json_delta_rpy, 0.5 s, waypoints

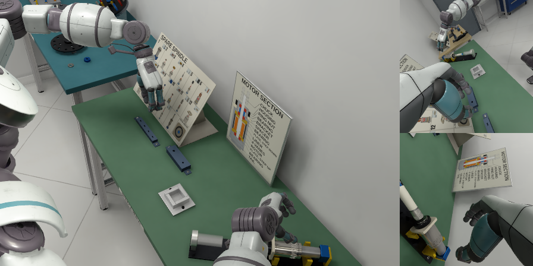R 760 -368 189, 59 -39 -71, 56 83 1, 68, tips 21 14 153, 34 102 155, 10 102 154. L 638 264 220, 0 -1 -100, -4 100 -1, 29, tips 21 -34 154, 34 -82 154, 9 -83 154. Base. Camera 162 -707 1143, 42 57 -70, 84 -54 7

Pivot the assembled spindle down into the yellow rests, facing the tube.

{"right": {"position": {"x": -17.6, "y": 11.9, "z": 45.0}, "rotation": {"roll": 0.1, "pitch": 0.1, "yaw": -0.1}, "thumb": {"thumb_x": 0.1, "thumb_y": 0.5, "thumb_z": 0.0}, "index": {"index_x": 0.0, "index_y": -0.1, "index_z": 0.0}, "middle": {"middle_x": 0.0, "middle_y": -0.5, "middle_z": 0.0}}, "left": {"position": {"x": -0.2, "y": 0.0, "z": 0.3}, "thumb": {"thumb_x": 0.0, "thumb_y": 0.6, "thumb_z": -0.6}, "index": {"index_x": 0.1, "index_y": -0.4, "index_z": 0.3}, "middle": {"middle_x": -0.3, "middle_y": -0.4, "middle_z": 0.0}}, "base": {"forward": -0.1, "left": -0.1, "turn_left": 0.0}}
